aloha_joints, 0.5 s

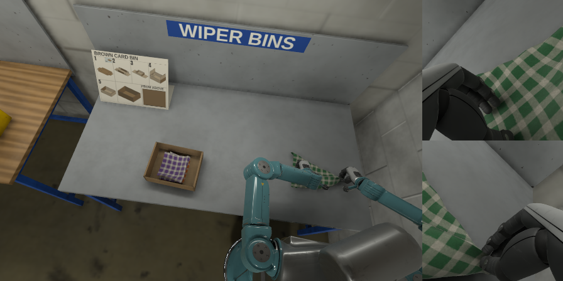R joints 81 55 -92 114 36 -64 74, 526 -233 869, 3 1 -100, 100 -2 3, 0, tips 15 42 122, 20 56 125, 5 57 124. L joints 90 8 -108 91 42 -72 98, 522 -18 840, 0 0 -100, -100 1 0, 37, tips 15 -21 124, 21 -73 125, 4 -73 125. Torso joints 282. Base. Camera 46 424 1978, 44 5 -90, 19 -98 5
[1.579, 0.145, -1.887, 1.596, 0.735, -1.260, 1.712, 0.39, 0.015, -0.021, 0.124, 0.021, -0.073, 0.125, 0.004, -0.073, 0.125, 1.416, 0.966, -1.610, 1.998, 0.634, -1.113, 1.297, 0.00, 0.015, 0.042, 0.122, 0.020, 0.056, 0.125, 0.005, 0.057, 0.124, 0.282, 0.000, 0.000, 0.000]

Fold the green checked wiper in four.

[1.561, 0.140, -1.894, 1.577, 0.720, -1.248, 1.712, 0.38, 0.015, -0.022, 0.124, 0.021, -0.073, 0.125, 0.004, -0.073, 0.125, 1.416, 0.965, -1.610, 1.995, 0.636, -1.112, 1.295, 0.00, 0.017, 0.056, 0.116, 0.020, 0.045, 0.121, 0.004, 0.053, 0.122, 0.282, 0.000, 0.000, 0.000]
